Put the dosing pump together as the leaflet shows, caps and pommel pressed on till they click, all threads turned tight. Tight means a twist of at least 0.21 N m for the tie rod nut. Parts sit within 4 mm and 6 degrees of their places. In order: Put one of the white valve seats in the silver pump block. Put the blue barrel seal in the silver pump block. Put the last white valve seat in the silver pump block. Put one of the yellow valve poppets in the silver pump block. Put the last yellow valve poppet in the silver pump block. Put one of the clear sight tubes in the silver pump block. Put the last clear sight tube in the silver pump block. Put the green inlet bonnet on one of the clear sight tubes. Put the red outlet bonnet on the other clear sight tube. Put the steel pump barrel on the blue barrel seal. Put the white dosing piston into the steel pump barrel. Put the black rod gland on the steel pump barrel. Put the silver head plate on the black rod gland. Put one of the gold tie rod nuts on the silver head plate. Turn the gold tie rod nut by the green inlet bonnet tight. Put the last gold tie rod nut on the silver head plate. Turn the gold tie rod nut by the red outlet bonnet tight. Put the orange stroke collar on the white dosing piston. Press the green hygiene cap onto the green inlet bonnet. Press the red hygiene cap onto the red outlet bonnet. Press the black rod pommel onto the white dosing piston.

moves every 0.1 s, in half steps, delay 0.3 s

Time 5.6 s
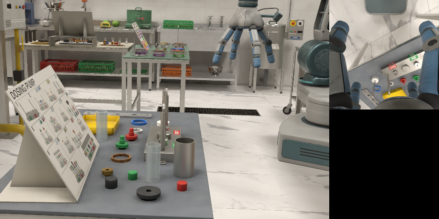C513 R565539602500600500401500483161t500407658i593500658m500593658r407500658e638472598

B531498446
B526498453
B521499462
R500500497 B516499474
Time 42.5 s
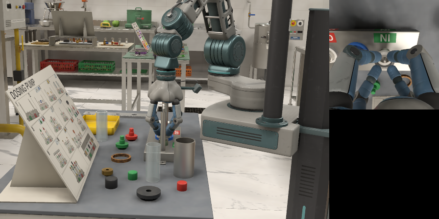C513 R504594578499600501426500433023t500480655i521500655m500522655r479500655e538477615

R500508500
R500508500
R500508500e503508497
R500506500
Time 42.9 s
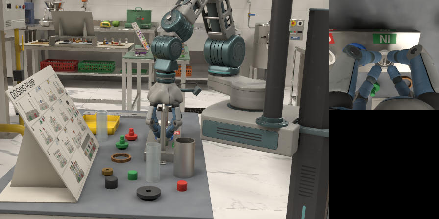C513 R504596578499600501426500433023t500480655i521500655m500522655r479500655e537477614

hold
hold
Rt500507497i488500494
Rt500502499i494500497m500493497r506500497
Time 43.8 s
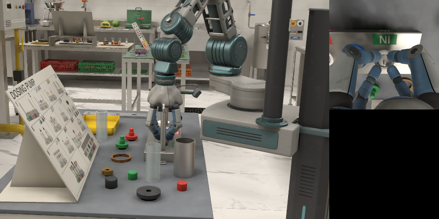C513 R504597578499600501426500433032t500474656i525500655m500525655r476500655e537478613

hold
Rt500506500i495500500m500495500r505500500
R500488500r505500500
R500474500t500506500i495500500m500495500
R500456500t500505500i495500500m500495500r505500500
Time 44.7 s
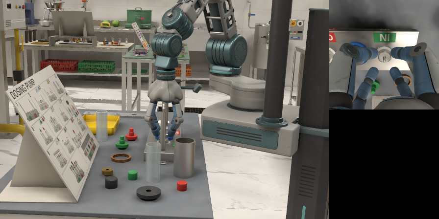C513 R504592578499600500426500433039t500472658i530500658m500530658r470500657e540476616

R432430530t500507498i490500496m500490496r510500496
R415450538501500504500t500498501i503500501m500503501r496500501
R405468542t500495502i505500503r495500503
R401476543501500504500m500508503
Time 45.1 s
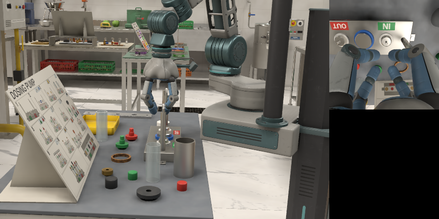C513 R497573581498600500426499433026t500477656i523500656m500523656r477500655e544473624

R400478542501500504500m500504502
R401478543503500506500
R402478545501502507500
R401478543
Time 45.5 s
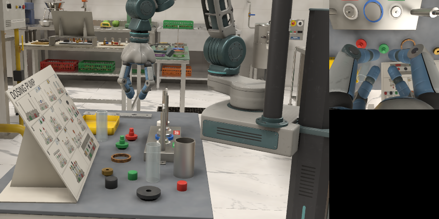C513 R477566590496600500426497433033t500474658i526500657m500526657r474500657e536475623

R401478543501500504500
R401478543501500507500
R402478542501500507500e439532499
R404478543501500507500e436534499
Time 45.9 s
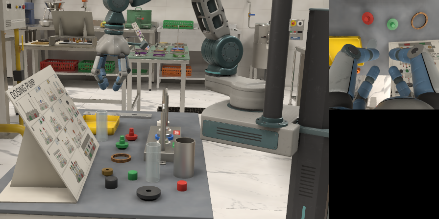C513 R456561599493600501426496433034t500474658i526500658m500527657r473500658e524478622

R402482545
R398488540501500504500
R403502536501500504500
R416536524501500501500
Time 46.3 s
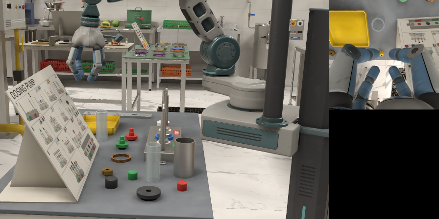C513 R437556607490600501426494433034t500474658i526500658m500527658r473500658e513483622

R435570512500500497500
R461594496500500494500
R484602485500502494500
R496602479500500494500
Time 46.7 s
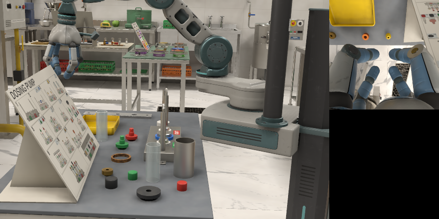C513 R416560615490600501426494433034t500474658i526500658m500527658r473500658e492496620

R499596479499500493500
R501582483497500494500
R502564487499500496500e483534497
R503546489500500497500e487530495
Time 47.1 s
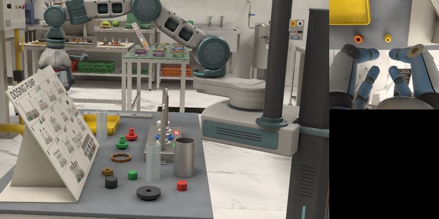C513 R412581612496600501426498433034t500474658i526500658m500527658r473500658e485505618

R502532493500500497500
R500516497
hold
hold
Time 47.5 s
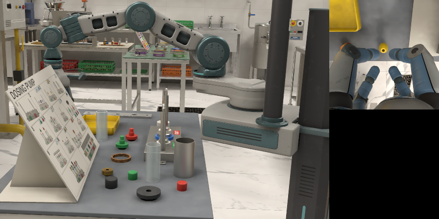C513 R412594609500600501426500433034t500474658i526500658m500527658r473500658e482511617

R504508504
R505518509499502501500
R504530507
R501540501
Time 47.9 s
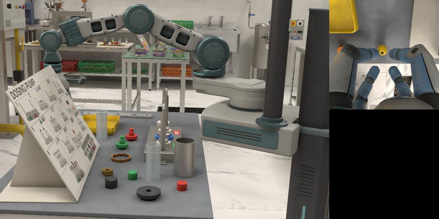C513 R413595609500600500426500433034t500474658i526500658m500527658r473500658e482511617

R500546497
R500542500
R501532501
R500520500
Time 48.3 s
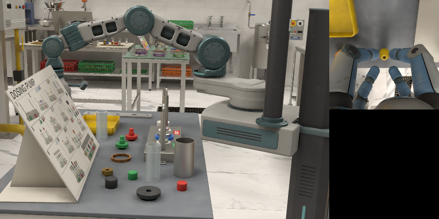C513 R413602610500600500425500434034t500474658i526500658m500527658r473500658e481514617

R500510500
hold
hold
Rt500505500i494500500m500495500r506500500
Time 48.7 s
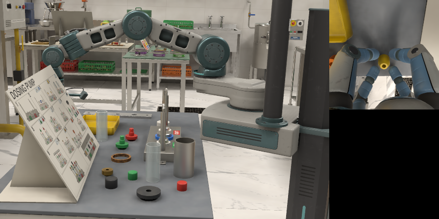C513 R413608610500600500425500434034t500474658i526500658m500527658r473500658e480516617

hold
Rt500506500i494500500m500495500r506500500
R500500500t500506500i494500500m500495500r506500500
Rt500506500i494500500m500495500r506500500
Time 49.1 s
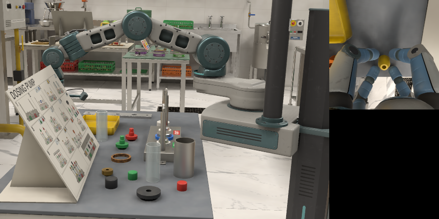C513 R413608610500600500425499434030t500476658i524500658m500525658r476500658e480516617

Rt500501500i499500500m500495500r501500500
Rt500503498i495500497m500496498r505500497
Rt500506497i490500495m500492496r510500495
Rt500509495i486500493m500488493r514500493
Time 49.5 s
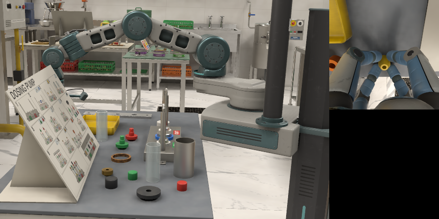C513 R413608610499600500425499434020t500481659i519500659m500521658r480500659e480516617

Ri486500493
hold
hold
R500488500
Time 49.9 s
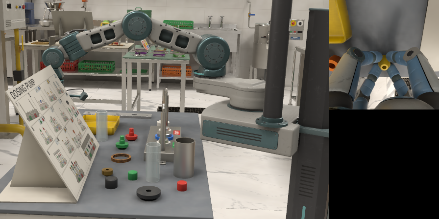C513 R413608610500600500425499434019t500482657i519500658m500519657r481500658e480516617

R500472500
R503456500
R506442500
R516430502
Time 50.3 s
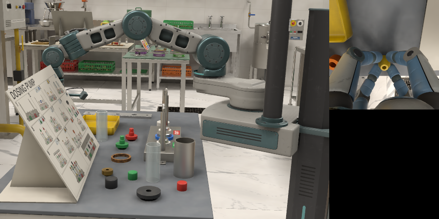C513 R413606610499600500425499434018t500482657i518500658m500519657r481500658e481515617

R531422504
R556424508
R578432510
R592444507e581440525
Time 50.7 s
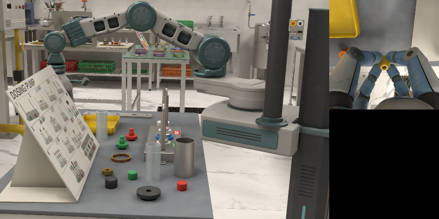C513 R417592611499600500425499433018t500482657i518500658m500519657r481500658e486506619

R598454502
R601464491
R601474477
R600484464
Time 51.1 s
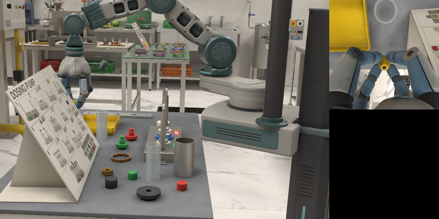C513 R435579612498600500425499434018t500482657i518500658m500519657r481500658e503492623

R598492455
R595496449
R594500448
R594500445
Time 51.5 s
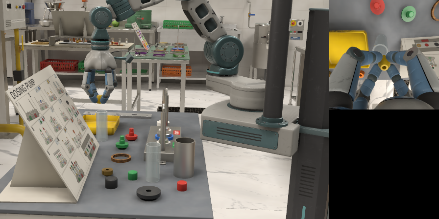C513 R456575605498600500425499434018t500482657i518500658m500519657r481500658e521482624

R594500445
R592500444
R592502444
R594502445
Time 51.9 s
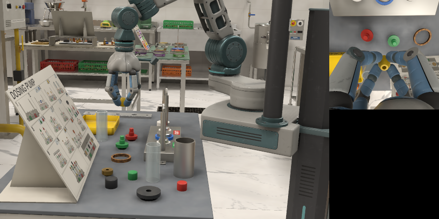C513 R476575594499600500425499434018t500482657i518500658m500519657r481500658e534476623

R591506448
R576524456
R559544464e508508482
R535556479
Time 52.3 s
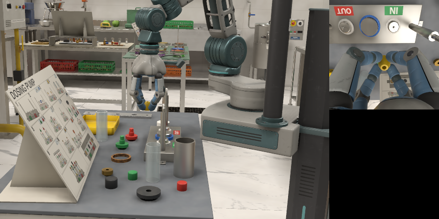C513 R496576582499600500425499434018t500482657i518500658m500519657r481500658e543473623

R514554492
R503542497
R500528500
R500514500
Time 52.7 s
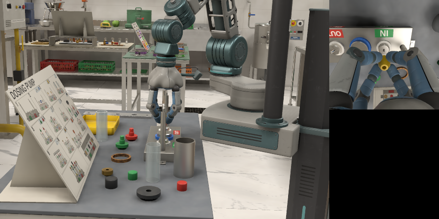C513 R504586577499600500425500434018t500482657i518500658m500519657r481500658e542475618

hold
hold
hold
hold
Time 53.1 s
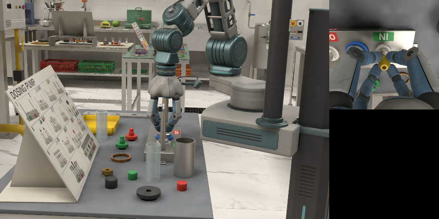C513 R504590577500600500425500434018t500482657i518500658m500519657r481500658e541476617

R500502503
R500506503
R500508503
R499508501t500507497r514499493
R500508500
R500510500
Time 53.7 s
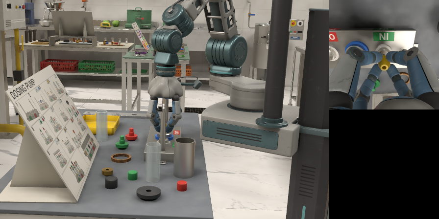C513 R504591578499600500425499434018t500482657i518500658m500519657r481500658e541476617

R500510500
R500508500
R500508500
R500510500
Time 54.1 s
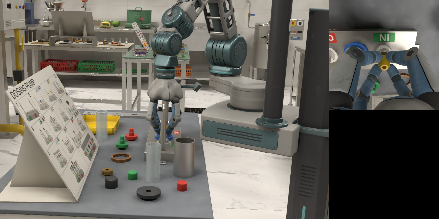C513 R504593578500600500425499434018t500482657i518500658m500519657r481500658e539477615

R500510500
R500508500
R500506500
R500504500
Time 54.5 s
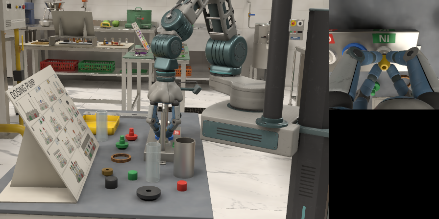C513 R504595578500600500425500434018t500482657i518500658m500519657r481500658e538478614

hold
hold
Rt500505498i490499495m500491496r510499495
Rt500502500i497500499m500497499r504500499
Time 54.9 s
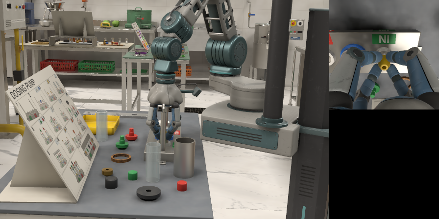C513 R504596578499600500425499434020t500481658i519500658m500520657r481500658e538478614

Rt500499500i501500500m500501500r499500500
Rt500497500i503500500m500503500r497500500
Rt500495500i505500500m500505500r495500500
Rt500494499i507500499m500506499r494500499
Rt500496500i505500500m500503500r496500500
Ri502500500
R500498500t500498500i501500500m500501500r499500500
R500488500t500499500m500501500r499500500
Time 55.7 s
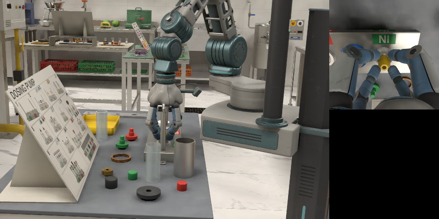C513 R504596578500600500425499434031t500475657i525500658m500526657r475500657e538478614

R500476503
R496464507
R489456518
R473468542499500501500
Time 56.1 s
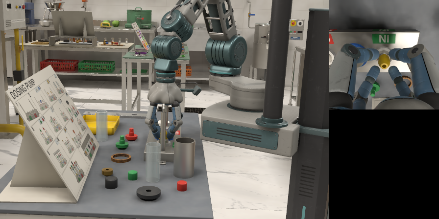C513 R504594578499600500425499433034t500474657i526500658m500526657r474500658e539477615

R458486564497500500500
R448500579
R443506583499500499500
R443508586
